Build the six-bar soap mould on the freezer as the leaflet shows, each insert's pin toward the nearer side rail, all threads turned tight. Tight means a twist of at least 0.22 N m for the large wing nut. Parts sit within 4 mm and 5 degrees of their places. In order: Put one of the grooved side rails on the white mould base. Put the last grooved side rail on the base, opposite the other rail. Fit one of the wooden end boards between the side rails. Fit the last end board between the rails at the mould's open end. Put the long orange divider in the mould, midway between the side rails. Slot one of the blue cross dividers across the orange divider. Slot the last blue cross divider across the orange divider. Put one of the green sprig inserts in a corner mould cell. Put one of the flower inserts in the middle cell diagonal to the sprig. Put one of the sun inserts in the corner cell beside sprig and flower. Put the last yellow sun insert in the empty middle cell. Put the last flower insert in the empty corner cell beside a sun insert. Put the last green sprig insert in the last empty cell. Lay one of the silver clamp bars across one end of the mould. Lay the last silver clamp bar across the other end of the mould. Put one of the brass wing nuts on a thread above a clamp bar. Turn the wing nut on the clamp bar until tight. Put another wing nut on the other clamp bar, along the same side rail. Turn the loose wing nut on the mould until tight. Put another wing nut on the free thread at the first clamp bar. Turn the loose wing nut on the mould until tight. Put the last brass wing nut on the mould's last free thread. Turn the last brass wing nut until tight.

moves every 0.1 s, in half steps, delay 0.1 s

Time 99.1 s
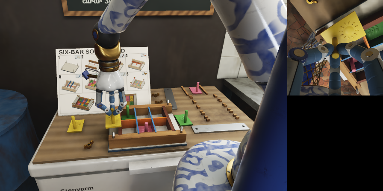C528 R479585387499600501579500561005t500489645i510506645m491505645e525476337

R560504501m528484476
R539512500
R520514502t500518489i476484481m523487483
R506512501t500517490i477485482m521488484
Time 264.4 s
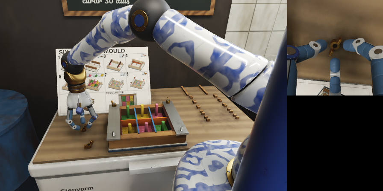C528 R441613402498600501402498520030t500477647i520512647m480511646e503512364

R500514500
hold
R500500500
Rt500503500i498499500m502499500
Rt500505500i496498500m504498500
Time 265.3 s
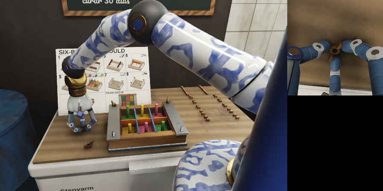C528 R441615402498600501402498520019t500483647i516509647m484509646e503513365

Rt500500499i498499500m504498500
Rt500499500i500500499m504497500
Rm505497500
Rt500503499i497498499m501498499
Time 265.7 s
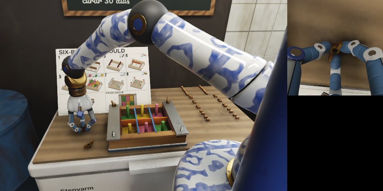C528 R441615402498600501402498520016t500483647i514508647m488508647e503513365

Rt500507497i493495497m504497497
Rt500505498i495496498m501499498
Ri495496498m502498498
Rt500505498
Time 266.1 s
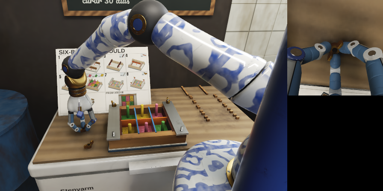C528 R441615402498600501402498520013t500484647i513508646m489507646e503513365

Rm503498499
hold
Ri496495498
R500498500
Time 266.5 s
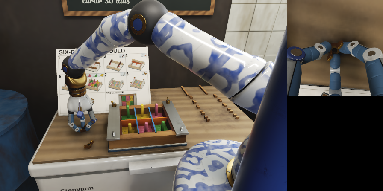C528 R441615402498600501402498520013t500484647i512508647m489507646e503513365

R500492500
R500486500
R503480499
R503476499
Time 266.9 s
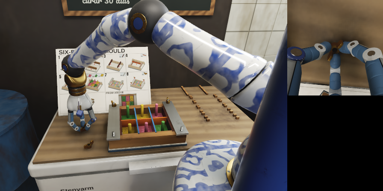C528 R441614402498600501402498520013t500484647i513508647m489507646e503512364

R503474499500496500500
R504474498500490500500i496494497
R510470492501474498500
R518468485501458498500
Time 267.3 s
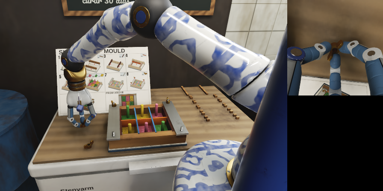C528 R441608402498600501401498514013t500484647i513507647m489507646e506507364

R526472481501438498500
R532478477501422498500i495494497
R535480472501412498500t500506497i494494496m503498498
R538480472501408498500i493493496m504497498e538458499
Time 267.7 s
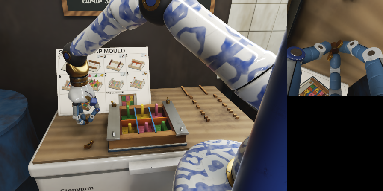C528 R447603397499600502406499466013t500484647i513507647m489507646e513499364

R541480471499404497500e538462499
R539480470499404497500i494493496
R539480470499404497500m503498498
R538480472499404497500
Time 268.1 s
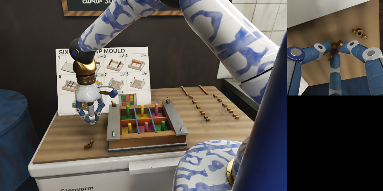C528 R455598391499600501450500413012t500484646i513507647m489506646e521491364

R538480472499406497500
R540480473498404499500
R539480470498404499500
R539480470499404497500
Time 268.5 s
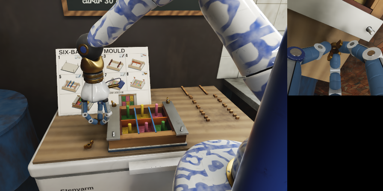C528 R464594385499600500519501402012t500484646i513507646m489506646e530485365

R538482472501406498500
R537482473498410499500
R533486476498420499500
R527492479498434499500
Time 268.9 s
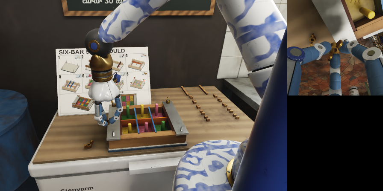C528 R472590378499600500576501435012t500484646i513507646m489506646e539481365

R518504485498452499500
R512512491498470499500m502498499
R507516497500486500500
R501514498500494500500t500505498i496496497m501499499
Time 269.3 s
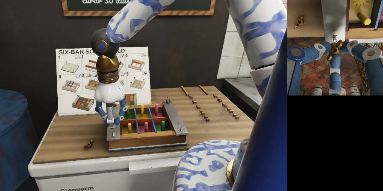C528 R475591375500600500593500462012t500484646i513507646m489506646e541481366

R500512500
R500510500
R500506500m501499500
hold
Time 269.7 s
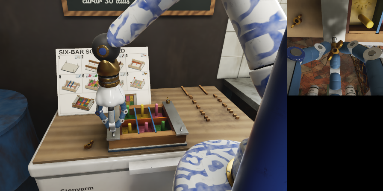C528 R475594375500600500593500464013t500484647i513507646m489506646e540482367

hold
R502504501503500499500
R502508501505500499500
R500512500505500499500
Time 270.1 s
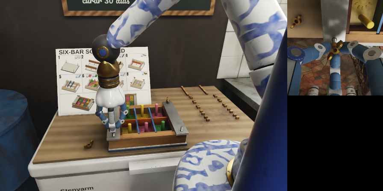C528 R475594375500600500593500464013t500484647i513507646m489506646e540482367

R498514499
R500514500
R502512501
R500512500
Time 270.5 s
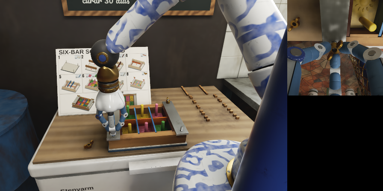C528 R475598376501600503593500464013t500484647i512507646m489506646e537483367

R500510500
hold
Ri496494498m502498499
Rt500506498m503498499
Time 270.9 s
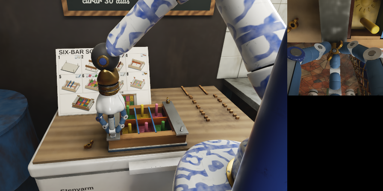C528 R475599375500600503593501464013t500484647i512507646m489506646e537483367

Rt500507497i495494497m504498498
R502502501500506500500t500505498i496495498m503498499
R500502500500530500500t500502499i499498499m501500499
R500500500500560500500t500499500i500501500m499500500
R500500500500588500500t500501500i500501500m499500500
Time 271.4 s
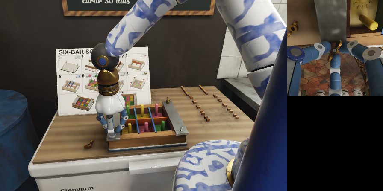C528 R475599375501600503583501444014t500483647i513507646m489508646e536483366

R498500499499604502500t500501500e481490470
R496498500501612503500
R495498501500614500500t500502499m499497500
R496498502500612500500m499496500
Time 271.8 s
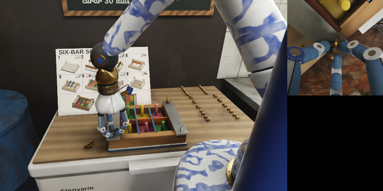C528 R475599376502600501518500402015t500482647i513507646m489509647e532481360

R498500503500612500500m499495500
R499500502500614500500t500502499
R498500503500614500500m498494500
R500500504500612500500t500503499m498494499
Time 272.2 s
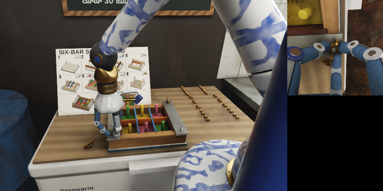C528 R474599376502600499439500421015t500483647i513508646m489509647e529480355

R500500504500612500500m498494499
R501500505500614500500m498493499
R502498504500614500500e487494471
R502498504500612500500t500503498i499499500
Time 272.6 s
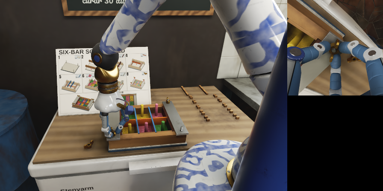C528 R474599377500600498400500491015t500483647i513508646m488508647e526479351

R502500504500612500500m499493499
R505500503500612500500t500504498
R506500501502614501500
R504500500500614500500t500505498
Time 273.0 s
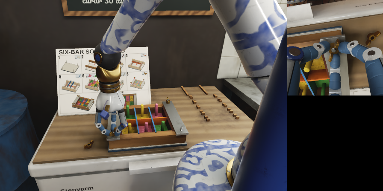C528 R475599377498600499427499568014t500482647i512507646m488507647e524479345

R504500500500612500500m499493498
R505500499500612500500
R505500499500614500500e485502463
R505500499500614500500t500506498
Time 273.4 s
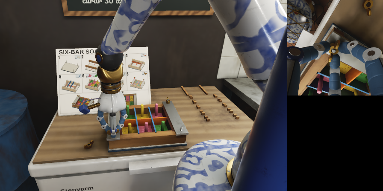C528 R475599378497600501502499600014t500482647i512507646m488506646e521479339

R504500498500612500500
R505500496500612500500i500500499
R503500495500610500500t500503498i503501499m497495498
R502500497500598500500t500499498i506504500m492499499
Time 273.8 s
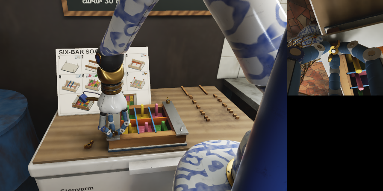C528 R476599378498600503574500567015t500483647i513507646m487506646e518480332

R502500497500578500500t500498498m491500499
R500500496500544500500t500498499i504502501m492500500
R499500497t500498499m494500500
R500500500500502500500t500498501m496500501
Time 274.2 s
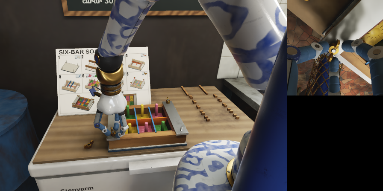C528 R476599377498600504593500536026t500480645i518510646m479508646e516481329

Rm498500500
R500498500m499500500
R498488499498500499500t500500501m501501501
R498478499497498498500m503502501e502496492
R498474499497490498500m504501500
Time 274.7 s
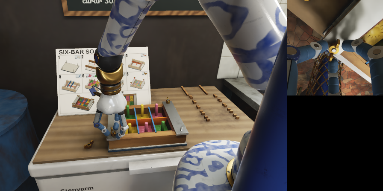C528 R476597377499600503594500535029t500479647i518510646m478509647e516481328

R498476499497474498500m503501500
R500484500498438499500
R502494501501402498500
R502500501501384498500
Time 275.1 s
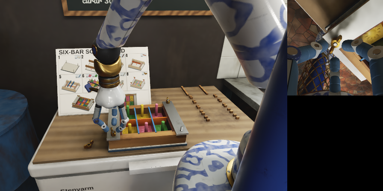C528 R476593377500600502577499564027t500479647i518510646m481511647e519478331

R502500501500382500500
R501498503500382500500
R501498503500382500500
R500500500498382499500
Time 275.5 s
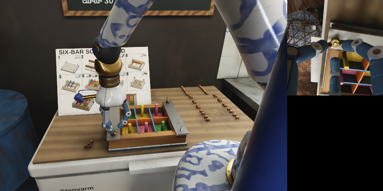C528 R476593377499600502512498599027t500479647i518510646m481511647e522477335

R500500500498382499500
R499498502500380500500
R499498502500380500500
R500500500500382500500
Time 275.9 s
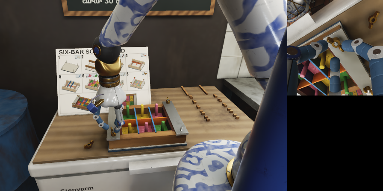C528 R475593377499600501423499564027t500479647i518510646m481511647e527476343

R498500499500384500500
R498500499500382500500e509500517
R500500500500382500500
R500500500500380500500
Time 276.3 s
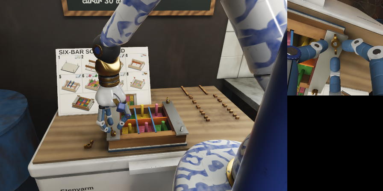C528 R475594377499600501401499483027t500479647i518510646m481511647e529476347

R500500500500380500500
R498500499501382498500
R498500499501382498500
R499500497500382500500
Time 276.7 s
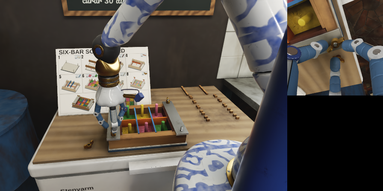C528 R475594376500600501450500413027t500479647i518510646m481511647e532477352

R501500498500382500500
R501500498500382500500
R501500498500382500500
R501500498500382500500
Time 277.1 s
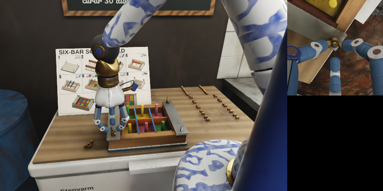C528 R475594376500600500524500403027t500479647i518510646m481511647e534478357

R503502499500388500500
R502510501500420500500e505510519
R500518500500458500500t500503500i498499500m503499500e494510513
R498524499500484500500t500505500i496498500m504497500e489510510
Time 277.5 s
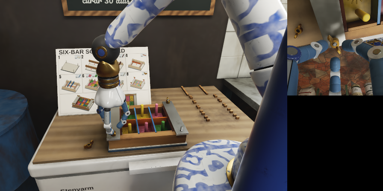C528 R475595376499600500586501449027t500479647i518510646m481511647e536480363

R500524500500500500500t500505500i496498500m504497500
R502514501500530500500t500504498i496498498m504497498
R500504500500562500500t500511495i487493493m514493493
R500500500500588500500
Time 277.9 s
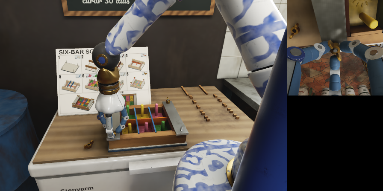C528 R475599376500600500580500440016t500484646i514508646m486507646e534481362

R502500501499606502500t500511496i488493494m511494495
R502498501499614502500m509495495
R502500501500614500500t500510495i488492493m510495494
R502500501500614500500i489493494m510496495e481494465
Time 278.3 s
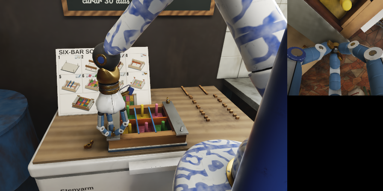C528 R474599376499600500516500401011t500486646i512507645m490505644e531480357

R502500501500614500500t500508496i492494496m507497496
R503500499500614500500t500507496i493494496m506498497
R503500499500614500500t500506497i494495497m505498498
R503500499500614500500
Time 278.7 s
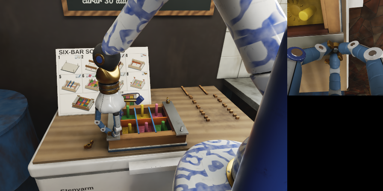C528 R475599377499600501437500423011t500486646i512508645m490505644e528479351

R503500499498614499500i494495497
R503500499498614499500t500505498i495495497m505498498
R503500499500614500500
R504500498500614500500m504499498e482500468
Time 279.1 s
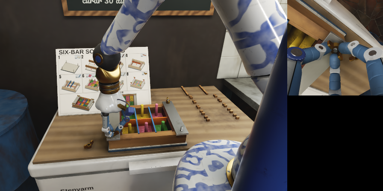C528 R475599377499600501400499495011t500485646i513508645m490506645e525479346

R504500498500614500500i495496497
R502500497500612500500t500504498i496496498m503499499
R502500497500612500500m502499499
R501502498500614500500
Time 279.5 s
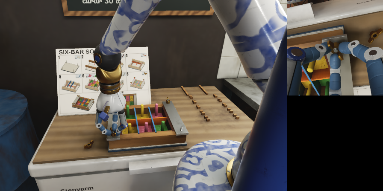C528 R476599377499600501430499571012t500486646i513508646m490506645e521479340

R499502497500614500500
R499500497500614500500t500503498e479508469
R499500497499614502500t500504498
R499502497499614502500i494495497m503498498
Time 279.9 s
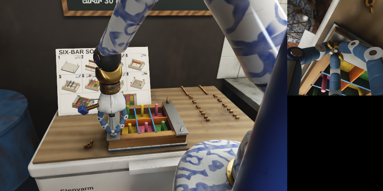C528 R476599377500600502506498600012t500485646i513508646m490506645e518480334

R498502499500614500500t500506498i493496497m505497498
R498502499500614500500t500506497i492495496m505497497e475514464
R498502499500614500500
R500502500500614500500i493495497m504498498
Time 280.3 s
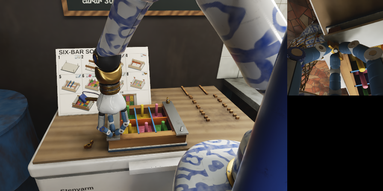C528 R476599377500600502579499562011t500486646i513508646m490506644e513483327

R499502502500614500500t500505498
R499502502500612500500t500506497i493495496
R499502502500610500500t500505498i494496497m503498498
R499502502500598500500t500502499i498499499m501499499e478522470
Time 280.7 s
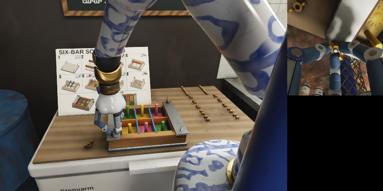C528 R475599377500600502599500483011t500486646i513508646m490506644e509486321

R501502503500578500500t500499500i501500500m500501500
R502502501500544500500t500498500i501500500m499501500
R502502501500516500500t500498500i502501500m498501500
Rt500497500i502501500m498501500
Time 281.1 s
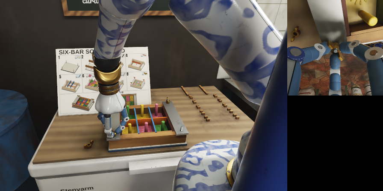C528 R475599377500600502580501440014t500484646i514508646m489506644e506489318

Rt500496500i503502500m497502500
Ri502501500
R502498501t500497500
R502488501
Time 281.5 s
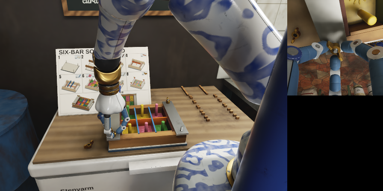C528 R475599377500600502580501440021t500480646i517510646m486508644e506489318

R502478501500498500500t500499500
R502474501500490500500
R502476501500476500500t500501500
R500486500500440500500m499501501
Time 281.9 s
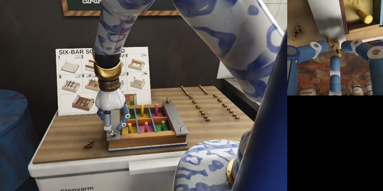C528 R476595377500600502583501444022t500479646i517510646m486508644e509486318

R500494500500406500500i501500500m497502501
R502498501500390500500i501501501m497502502
R502500501500388500500t500499501
R503500499501386498500m498501501e518486525
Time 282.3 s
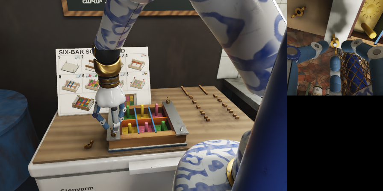C528 R476594377500600502600500509025t500479646i518510646m483510646e514482324

R500498500500388500500
R500498500500388500500
R502500501500386500500
R502500501500386500500
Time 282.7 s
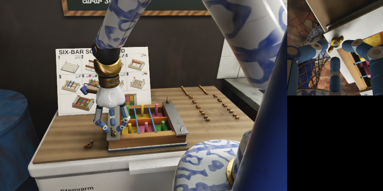C528 R476594377500600502560499580027t500478647i518511647m482511647e518479330

R500498500500388500500
R499498502500388500500
R499500502500386500500
R501500503500386500500
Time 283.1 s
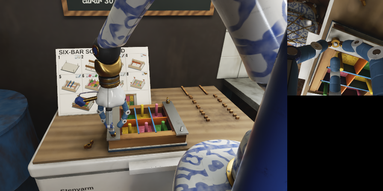C528 R476594377499600502481498598027t500478647i518511647m482511647e522477336

R502500501500386500500e512498519
R500498500500388500500
R498498499501386498500
R497500501501388498500
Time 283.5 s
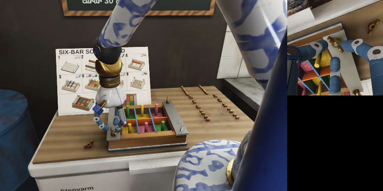C528 R475594377499600501414499551027t500478647i518511647m482511647e525477340

R500500500500388500500
R500500500500386500500
R500498500500386500500
R498500499500386500500
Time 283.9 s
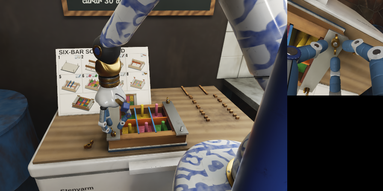C528 R475594377499600501404499470027t500478647i518511647m482511647e528477345

R498500499500388500500
R500500500501388498500
R501500498501386498500
R499500497500386500500e510502518
